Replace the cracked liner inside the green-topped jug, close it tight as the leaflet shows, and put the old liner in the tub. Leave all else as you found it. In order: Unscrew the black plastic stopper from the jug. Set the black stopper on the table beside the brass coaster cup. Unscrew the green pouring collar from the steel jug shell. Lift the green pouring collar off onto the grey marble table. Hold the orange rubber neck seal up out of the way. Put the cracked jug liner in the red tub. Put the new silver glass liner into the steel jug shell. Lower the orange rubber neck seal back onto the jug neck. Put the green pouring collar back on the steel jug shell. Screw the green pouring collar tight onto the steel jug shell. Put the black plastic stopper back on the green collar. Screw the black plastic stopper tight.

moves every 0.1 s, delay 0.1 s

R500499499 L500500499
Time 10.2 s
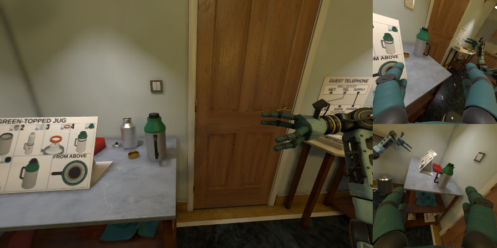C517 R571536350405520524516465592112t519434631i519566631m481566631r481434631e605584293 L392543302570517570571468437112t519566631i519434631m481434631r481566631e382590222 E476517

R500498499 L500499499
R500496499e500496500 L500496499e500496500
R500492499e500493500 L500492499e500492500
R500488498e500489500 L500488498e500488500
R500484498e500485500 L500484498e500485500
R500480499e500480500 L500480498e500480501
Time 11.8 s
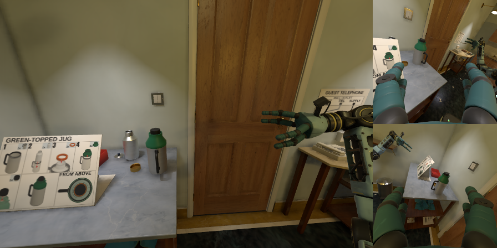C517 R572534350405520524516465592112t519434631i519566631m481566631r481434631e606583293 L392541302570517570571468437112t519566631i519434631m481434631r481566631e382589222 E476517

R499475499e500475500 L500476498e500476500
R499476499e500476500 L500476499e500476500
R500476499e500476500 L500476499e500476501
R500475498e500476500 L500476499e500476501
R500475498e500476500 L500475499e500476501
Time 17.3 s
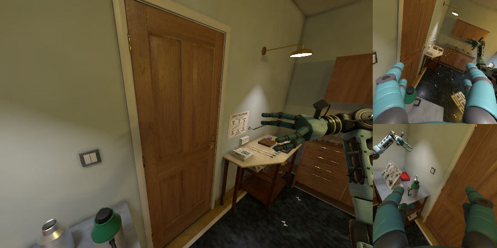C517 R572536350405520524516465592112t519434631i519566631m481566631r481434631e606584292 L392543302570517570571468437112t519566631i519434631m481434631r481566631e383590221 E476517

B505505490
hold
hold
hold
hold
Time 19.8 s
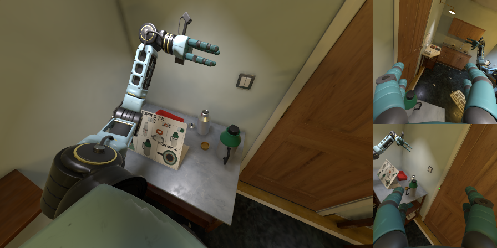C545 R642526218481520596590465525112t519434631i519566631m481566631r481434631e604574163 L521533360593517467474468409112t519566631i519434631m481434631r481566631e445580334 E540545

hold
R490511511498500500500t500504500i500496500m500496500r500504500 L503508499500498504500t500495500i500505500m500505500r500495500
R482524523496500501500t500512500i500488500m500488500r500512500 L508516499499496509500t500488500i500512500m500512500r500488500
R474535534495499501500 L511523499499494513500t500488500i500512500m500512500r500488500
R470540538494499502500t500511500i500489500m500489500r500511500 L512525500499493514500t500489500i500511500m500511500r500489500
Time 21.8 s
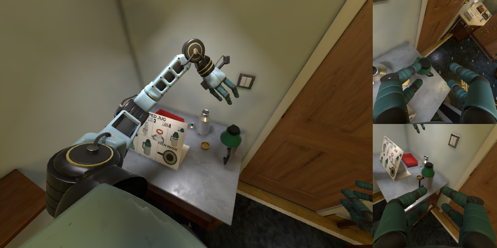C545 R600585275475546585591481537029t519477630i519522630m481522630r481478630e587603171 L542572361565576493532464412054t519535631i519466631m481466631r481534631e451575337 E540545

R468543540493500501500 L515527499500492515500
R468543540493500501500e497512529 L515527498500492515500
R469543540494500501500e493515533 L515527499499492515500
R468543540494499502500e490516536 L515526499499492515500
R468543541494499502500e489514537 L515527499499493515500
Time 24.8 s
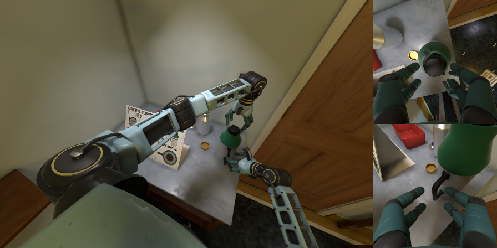C545 R559645330469567567591500543037t519473631i519526631m481526631r481474631e572614217 L562610360500600500574500433056t519536631i519464631m481464631r481536631e493567328 E540545

R497518504i500494500m500494500r500506500 L498514498
R496522508t500505500 L498518499
R495519510i500496499m500496499r500504499 L498518499
R494515511t500509497i500486495m500486495r500514495e490498515 L498517499
R494512511t500503499i500494498m500494498r500506498 L499516498t500494500i500506500m500506500r500494500
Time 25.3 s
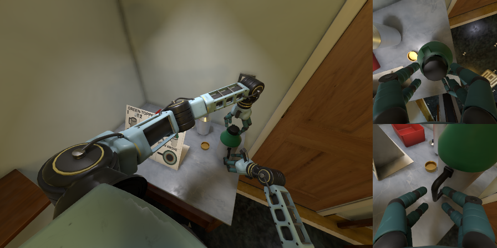C545 R558651333468567567590500543026t519478631i519521631m481521631r481479631e570613219 L562616360500600500574500433056t519536631i519464631m481464631r481536631e493569328 E540545

R495508508t500510497i500485495m500485495r500515495 L499511498t500488500i500512500m500512500r500488500
R497504504t500501501i500500502m500500502r500500502 Lt500488500i500512500m500512500r500488500
Rt500501502i500500503m500500503 Lt500497499i500505499m500505499r500495499
R499500499t500500502i500507503m500502503r500498503 L499500498500499500500t500491497i500514496m500513496r500487496
Rt500502501 Lt500483494i500527490m500525490r500475490
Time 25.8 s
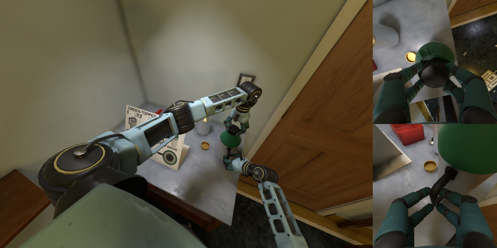C545 R556655336468567567590500543010t519485630i519512630m481511629r481489629e567613223 L562620360500600500574500433040t519528631i519471632m481473631r481527631e492571327 E540545

Rt500503500i500501500r500500501 Lt500484495i500525491m500523492r500477492
Rt500509496i500483494m500486494r500513494 Lm500521493r500479493
Rt500502500i500495500m500499500r500501500 L499499499500496500500t500482494i500529489m500526490r500475490
Rt500507497i500489495m500489495r500511495 L499499499500477500500t500479493i500532487m500529488r500471488
Rt500509496i500488493m500486493r500514493 L499498499500455500500t500478492i500534485m500530486r500470486
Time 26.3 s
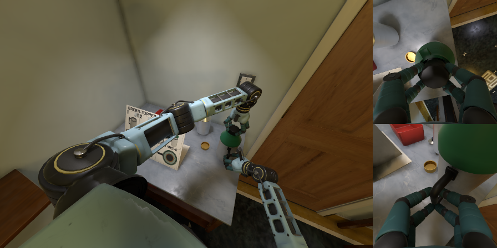C545 R556655336469567567591500543001t519491629i519508629m481506629r481493629e567613223 L562620360500600500575500434037t519526630i519473630m481476630r481524630e492571327 E540545

Rt500508497i500488494m500486494r500514494 L499498498500439500500r500470487e505505495
Rt500495503i500504503m500505502r500495503 L499498498500432500500
Rt500493504i500506504m500506503r500493504 L499498498500431500500t499482494i500530488m500527489r500474489
Rt500493503r500493503 L499498498500431500500t499480494i500532487m500528488r500472488
Rt500497501r500496501 L499498499500431500500t499479493i500534485m500530487r500470487
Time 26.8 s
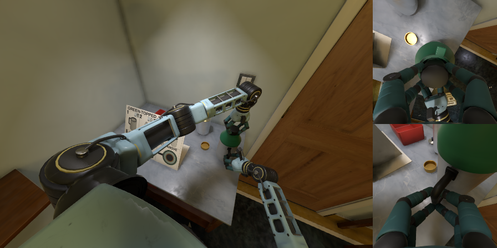C545 R556655336469567567590500543003t519491631i519509631m481509630r481492630e567613223 L562620360500600500599500510036t519526630i519474630m481476630r481524630e493573326 E540545

Rt500501500i500500499r500499500 L499498498500431500500
Ri500499499 L499498498500431500500
Rm500500499r500501500 L498498498500431500500
L498498498500431500500
Rm500499499 L499498498500431500500
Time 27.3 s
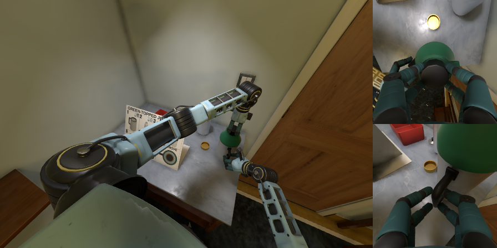C545 R556655336469567567591500543006t519489632i519511631m481513632r481488631e567613223 L562620360500600500542500591036t519526630i519474630m481476630r481524630e494574325 E540545

L499499497500431500500
Rm500498500 L499499498499431500500e504498498
L499499497499431500500
Rm500498500 L499499498499435500500
L499499498500452500500
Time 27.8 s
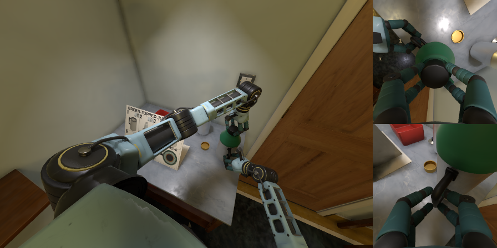C545 R556655336469567567591500543006t519489632i519511631m481512631r481489631e567613223 L562620360500600500443500582036t519526630i519474630m481476630r481524630e494575324 E540545

Rm500498500 L499499498500473500500t499484495i500526490m500523491r500477491
Rm500498499 L499498498500489500500t500494499i500509498m500508498r500492498e501495502
Lt500501500i500499500m500499500r500501500
Rm500498499 L499497498t500503500i500497500m500497500r500503500
Rm500498499 L499497498499503500500t500505500i500495500m500495500r500505500
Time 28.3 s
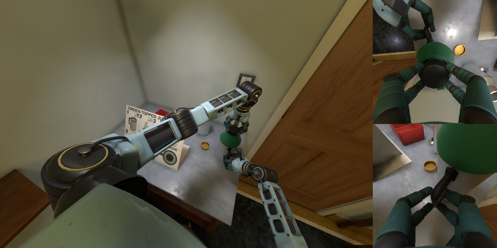C545 R556655336469567567591500543006t519489632i519511631m481511631r481489631e567613223 L562620360500600500413500550038t519527630i519472631m481475630r481525630e494575324 E540545

L499497498500522500500t500506500i500494500m500492500r500508500
L499498498500543500500t500506501m500491501r500509501
L499499498500558500500t500503501m500494501r500507501
Rm500500501 L499499498500563500500m500498501r500503501
L499499499500564500500r500499500
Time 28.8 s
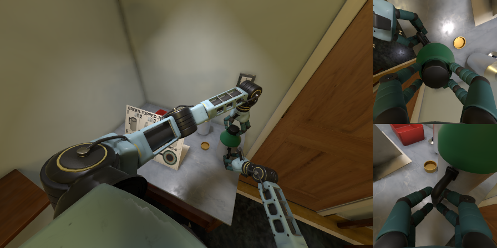C545 R556655337469567567591500543006t519489632i519511631m481510631r481489631e567613223 L562619360500600500440500580052t519535631i519466631m481466631r481534631e494574325 E540545

Rm500501501 L499499499500565499500r500499500
Rm500501500 L499499499500565499500
L499499498500565499500t499500500
L499499498501565500500
L499499499501565500500e502497500
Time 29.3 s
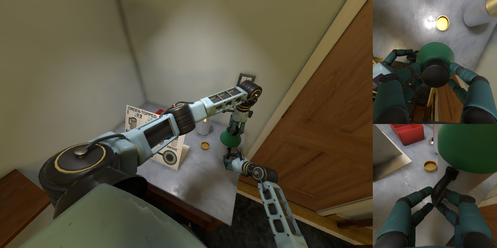C545 R556655336469567567591500543006t519489632i519511631m481511631r481489631e567613223 L562619360500600499532501595052t519534631i519466631m481466631r481534631e493571327 E540545

L499499499501565500500
L499500498500565500500
L499499498500565500500
L499499499500565499500
L499499499500566499500
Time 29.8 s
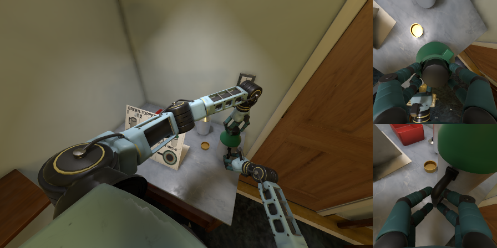C545 R556655337469567567591500543006t519489632i519511631m481511631r481489631e567613223 L562619360500600500597500526052t518534631i519466631m481466631r481534631e492570328 E540545

L499499499500562499500t500494500i500506500m500506500r500494500
L499500499500543500500t500498500i500503500m500504500r500496500
L499500498500522500500t500490498i500516497m500516497r500484497
L499501498500505500500t500495500i500505500m500505500r500495500
L499501498500494500500i500500501m500505500r500495500
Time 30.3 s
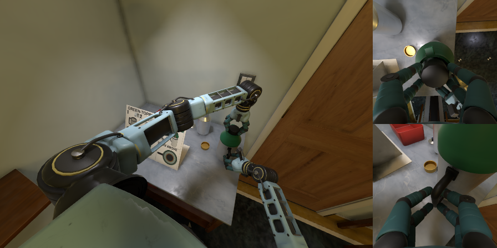C545 R556655336469567567591500543006t519489632i519511631m481511631r481489631e568613223 L562619360500600499587500452044t518530631i519470630m481471631r481529631e492568328 E540545

L499500498500474500500t500495500i500508499m500508499r500492499
L499500498500453500500t500485496i500524493m500524492r500477493
L499500499500438500500t500477492i500537484m500536484r500466485e504506496
L499500499500432500500t500477491i500536484m500535483r500466484
L499500498500431501500
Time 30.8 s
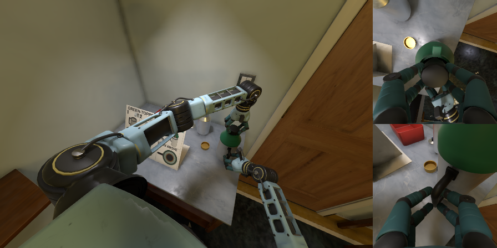C545 R556655337469567567591500543006t519489632i519511631m481511631r481489631e567613223 L562619360501600499600499494037t518527630i519474631m481476631r481524631e492569328 E540545

L499500498500431501500
L499500498500431501500
L499500498500431500500
L499500498500431500500
L499500498500431500500
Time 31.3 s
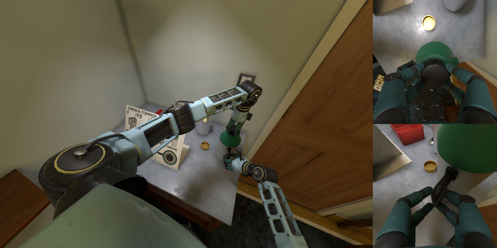C545 R556655336469567567591500543006t519489632i519511631m481511631r481489631e567613223 L562619360500600500556500583036t519526630i519474630m481476631r481524630e493571327 E540545

Rm500499500 L499500498500431500500
L499500498500431501500e506505493
L499500498499431500500
L499500497499431500500
L499500497499431500500
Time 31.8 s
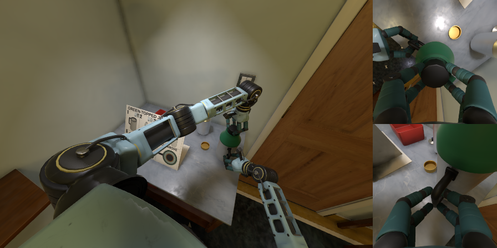C545 R556655336469567567591500543006t519489632i519511631m481511631r481489631e567613223 L562619361500600500457500590036t519526630i519474630m481476631r481524630e494573325 E540545

L499499497499435500500
L499494498500455500500
L499487498500477500500
L499478498
L499474497
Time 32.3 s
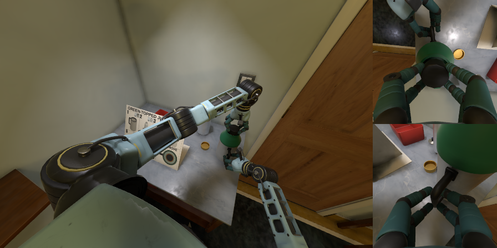C545 R556655336469567567591500543006t519489632i519511631m481511631r481489631e567613223 L562618360500600500405500532036t519526630i519474630m481476631r481524630e494574325 E540545

L499480498
L499489498
Rm500500499
hold
hold
